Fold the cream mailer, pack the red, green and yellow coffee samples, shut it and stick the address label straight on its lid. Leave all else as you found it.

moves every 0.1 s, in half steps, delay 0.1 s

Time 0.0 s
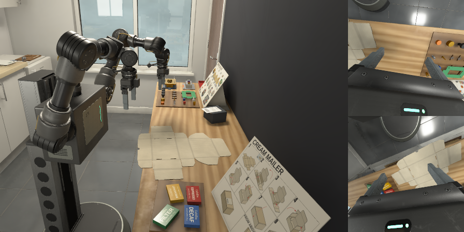C524 R450616534500600500513500599110e418544473 L481636666500600500513500599110e418563669

hold
R500496500 L500496500
R500490500e500490500 L500490500e500490500
R499480499e501480499 L499480499e500480500
R499470499e501468499 L499470499e500470503
R500462500e500460500 L500460500e500462500
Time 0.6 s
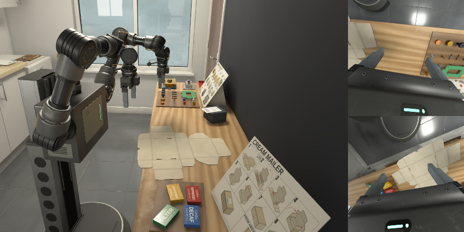C524 R450612534500600500513500599110e418542473 L481633666500600500513500599110e418560669

R500452500e497456500 L500452500e500454497
R500446500e492454503 L500446500e500452494
R500450500e496456502 L499450499e500454497
R499456499e499456501 L499454499e500456497
R500458500e500458500 L500458500e500458500
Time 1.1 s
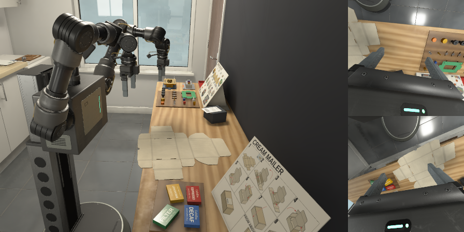C524 R450598534500600500513500599110e417528473 L481619666500600500513500599110e418546668

R500460500e501458499 L501460501e501460501
R500460500e501458499 L500460500e501458501
R500458500e500458500 L500458500e500456500
R501458499e501458499 L499458499e500458500
R499458499e500458500 L500456500e500458500
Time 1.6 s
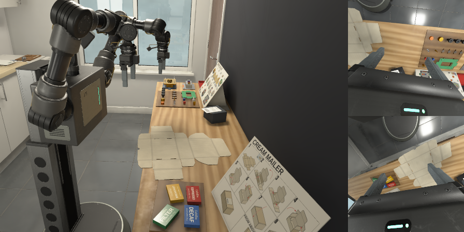C524 R450588534500600500513500599110e417519473 L482609666500600500513500599110e418537668

R499460499e501458499 L500460500e500460500
R500458500e500458500 L500458500e500458500
R500456500e500458500 L500456500e500458500
R500460500e500458500 L500458500e500458500
R500458500e500458500 L499458499e500458500
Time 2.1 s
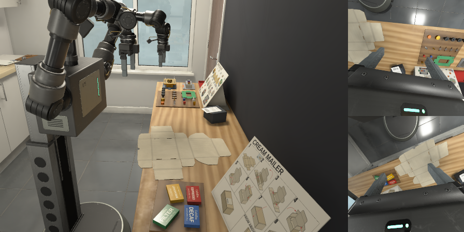C524 R450577534500600500513500599110e417508473 L482598666500600500513500599110e418526668

R500458500e500458500 L499458499e500458500
R500456500e500458500 L501458499e500458500
R499458499e501458499 L500460500e500458500
R499458499e501458499 L500458500e500458500
R500460500e501458499 L500458500e500460500
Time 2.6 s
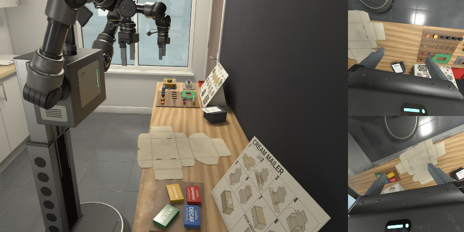C524 R450565534500600500513500599110e417494473 L481586666500600500513500599110e418512668

R500462500e503458500 L500460500e500460503
R501468499e507460498 L500468500e502464507
R500476500e508470497 L499478499e500472506
R500486500e504482498 L500486497e500484503
L500494500
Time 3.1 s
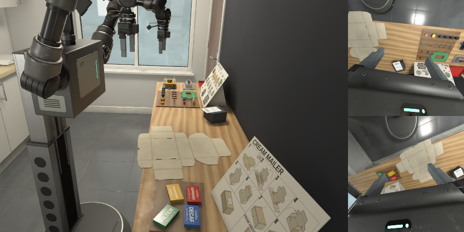C524 R450557534500600500513500599110e418485473 L481578666500600500513500599110e418504669

hold
L500498500
hold
hold
B498500504
B490500517
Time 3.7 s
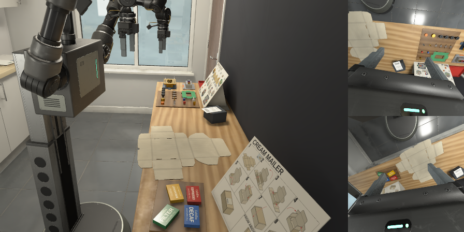C524 R450557534500600500513500599110e418485473 L481578666500600500513500599110e418504669

B479499534
L487498505 B471499550
L482496508 B466498558
R486496506 B466498557
B470499549
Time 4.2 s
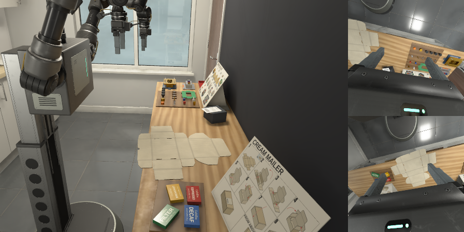C524 R434557550501600500495500600110e415485484 L440578686500600500495500600110e378504676

B479499534
R515502490 B490500517
L517500494
hold
hold
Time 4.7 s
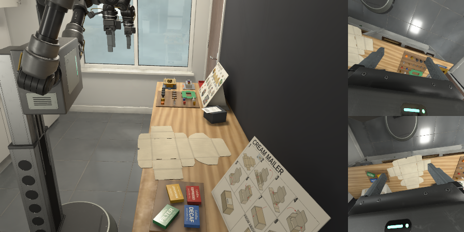C524 R430557554500600500488500599110e413485487 L427578689500600500488500599110e365504677

hold
L492498500
hold
hold
hold
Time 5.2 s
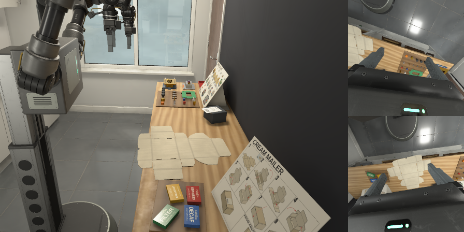C524 R429557554500600500488500599110e413485487 L426578690500600500488500599110e365504677

hold
hold
hold
L496500502
L492506506499504499500
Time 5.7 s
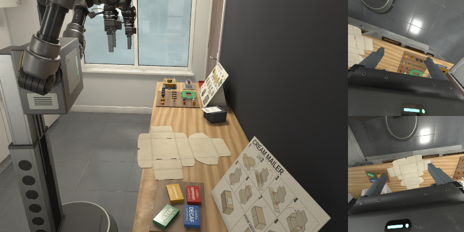C524 R429557554500600500488500599110e413485487 L426578690500600500488500599110e365504677

L488512513497508497500
L479518519496510496500
L472524524494514495500
L467532527493518493500
L465542525490524493500
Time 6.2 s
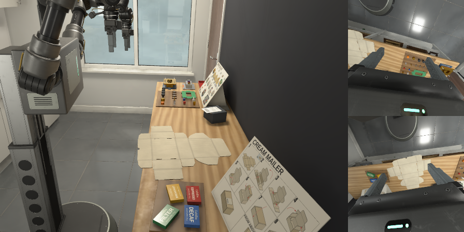C524 R429557554500600500488500599110e413485487 L421584695504600495500505600110e357510683

L465552522488528492500
L468562519488532489500e453568544
L472574512488538486500e456582547
L480584503487544485500e465590546
L493588493487550482500e473594543
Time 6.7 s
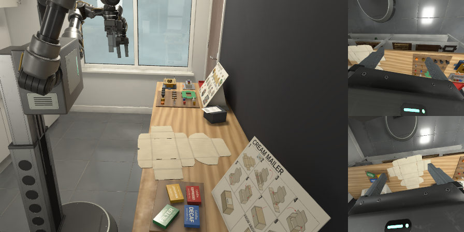C524 R429557554500600500488500599110e413485487 L413602699511597481533515593110e346530694

L506592481489556479500e484600540
L526596469492562473500e497608538
L544592459495566468500e512612534
L563586447497572465500e532614530
L581578436502576460500e552608524
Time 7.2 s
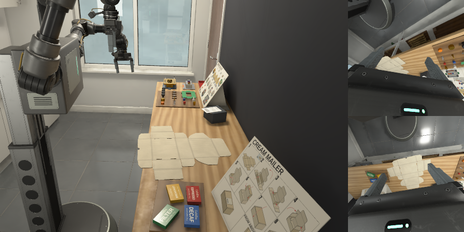C524 R429557554500600500488500599110e413485487 L421626690520591464582505558110e347558704

L598566427508580456500e571598515
Re500500500 L610554414513584451500e587590507
L616542400515588451500e602574499
L621528388522592450500e617556489
L618516380528594450500e627540479
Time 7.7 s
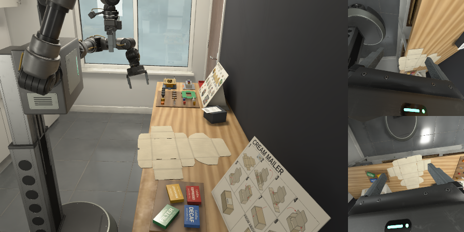C524 R429557554500600500488500599110e413485487 L450640666526586456591463481110e372581705

L610508370531598449500e633522469
L602498368537600449500e634504459
L591488374541598451500e631482450
L577482380544596453500e625468442
L566478389547594456500e615454435
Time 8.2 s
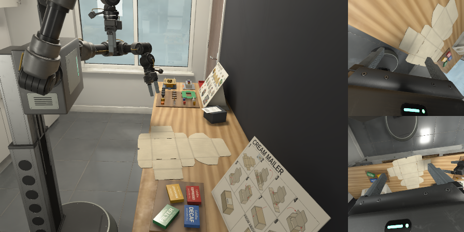C524 R430557554500600500488500599110e413485487 L476639633527589462517457411110e408580693

L556476399550592459500e607442430
L545476416551586460500e587432431
L536478429551580466500e574430430
L529482442553576470500e564432429
L523486455551568474500e554436427
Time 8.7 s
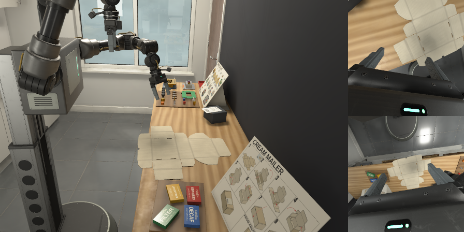C524 R429557554500600500488500599110e413485487 L488634611535592482438508422110e431563673

L519486465547562479500e542436432
L516486477546554483500e533442438
L514488485542546484500e525450444
L510488490536540487500e518456451
L508488494531532490500e513464460
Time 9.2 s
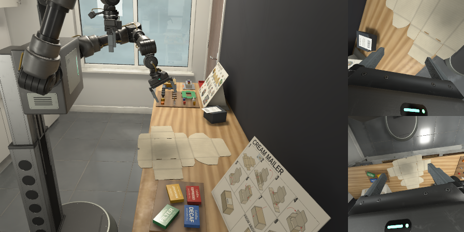C524 R429557554500600500488500599110e413485487 L492631605545589500415543470110e439548658

L507490498525524493500e509472467
L506494500518518495500e505480477
L503496500511510497500
L500498500
hold
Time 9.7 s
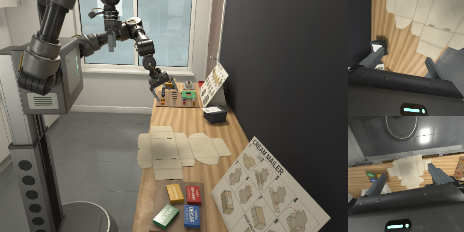C524 R429557554500600500488500599110e413485487 L494629604550587506414550489110e441543652

hold
R529536486501514496486 L510526501500500500472
R559574473501530490477 L520552502500500500460
R577592465502536489500 L528568502500500500460
R578590466504534490470 L528566502500500500460
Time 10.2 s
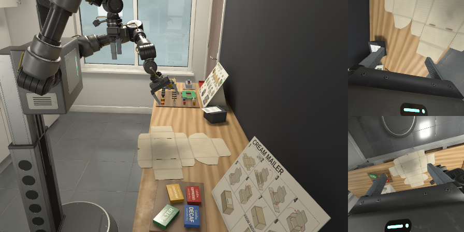C524 R439570549506600500506499600094e422490484 L497638605550587506414550489095e443550651

R572588466505534489500 L524564503500500500460
R567586467505534489490 L521562504499500499460
R567586467507534487500e552540488 L521562504499500499462
R570586467507536487490 L523562502500500500460
R572588466508536488500 L526564502500500500472
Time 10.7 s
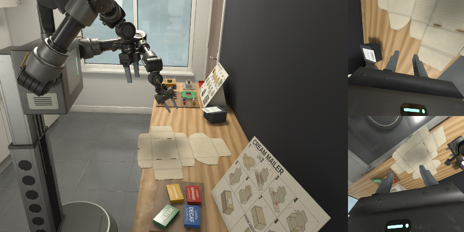C524 R458593540516599502537492593059e438501480 L503655606549587506414550489023e447564650

R572588466508534488491 L526564502500500500477e505542489
R572588466508534488500 L523564502e508544486
R570586467508534488491 L520558502e507542487
R570586467511534488500 L511538502e504528493
R571584468511532488491
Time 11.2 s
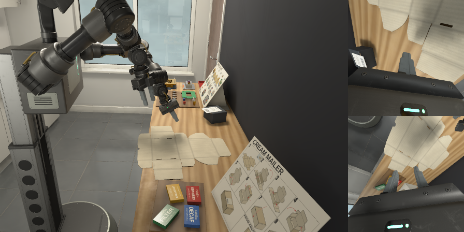C524 R477617531527596503562480576041e453517477 L509670606549587506414550489000e449574646

R570586467511532488500
R570586467514534488491
R571586468514534488500e543596466
R574586468514532488491
R574586468515532490500
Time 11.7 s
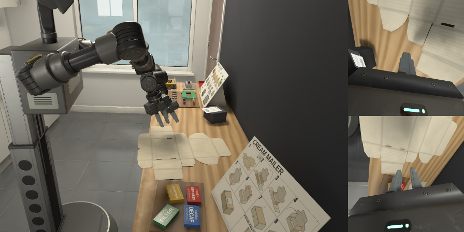C524 R496640523537593504579466551014e464540470 L509670606549587506414550489000e448575646

R572586466517532488494e524604460
R571586468517532488500e517602458
R572586466518532489494e512594470
R574586468518532489500
R568580471517528491500
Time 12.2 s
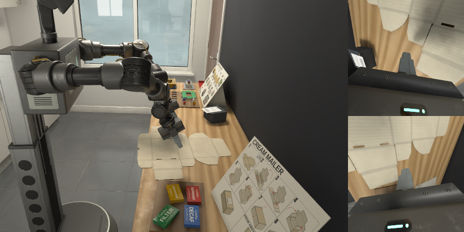C524 R515664514546588505586454519000e468565462 L509670606549587506414550489000e449574646

R543548480510516493500
R518514492504506496500
hold
hold
hold
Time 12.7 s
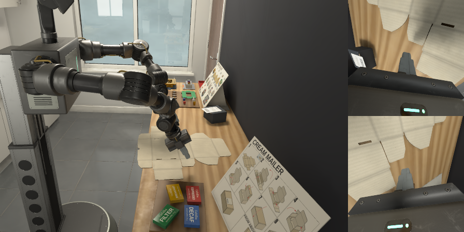C524 R520670511549587506586450511000e468571461 L509670606549587506414550489000e449574646

hold
hold
R500498503
hold
hold
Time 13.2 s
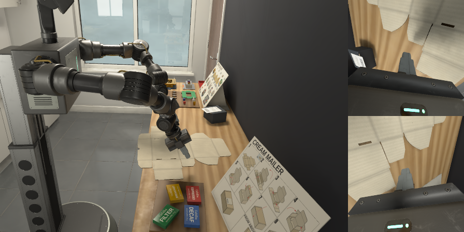C524 R521670511549587506586450511000e468571461 L509670606549587506414550489000e449574646

hold
R499524499 L500524497
R497548497e499544499 L498548496499502499500
R496560496500502500500e497558494 L498560496
R497556497e496554496 L501554496
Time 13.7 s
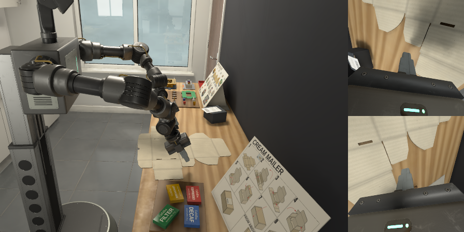C524 R520676511549587506586450511000e468576461 L509677606550587506414550490000e449578645

R496540499 L498540496
R497522500 L497524497
R496518502 L496516499
R496516502 L494516497
R490510505 L491512495
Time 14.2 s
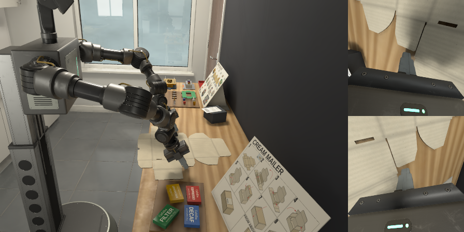C524 R519686511549587505586450510000e467585462 L508686605550586505414550490000e449586643

R482504508 L487504491
R466504512500502500500 L476504497500504503500
R451504517501504501500 L469504507500506503500
R441504519500506503500 L465504520499508501500
R444506519500506503500 L467504521499508501500
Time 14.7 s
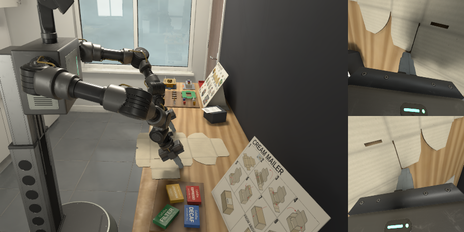C524 R512685513551586505586449507000e467585462 L504686605550586505414551492000e448585645

R445506520500508503500 L471506522500508503500
R447508519500508503500 L472506521500506503500
R452508516500506503500 L474504516501506501500e481510535
R457508514500504503500 L475504515501506501500e480516533
R466508512 L482506513
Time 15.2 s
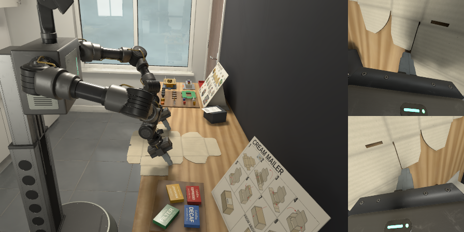C524 R500685518551586501586449502000e468587466 L497686610551586501414551498000e444585655

R478508509499502504500 L490504510500502503500
R493500502 L500496508
R504486496 L507482507
R501452493501500501500 L504448507
R491426492 L492424506
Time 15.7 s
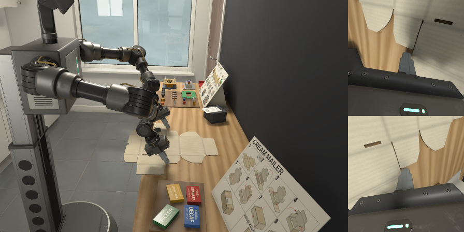C524 R497683518550587500587450501000e468587468 L496683612550587500413550499000e442585658

R491444495 L490442505
R496478499
hold
R503502500
hold
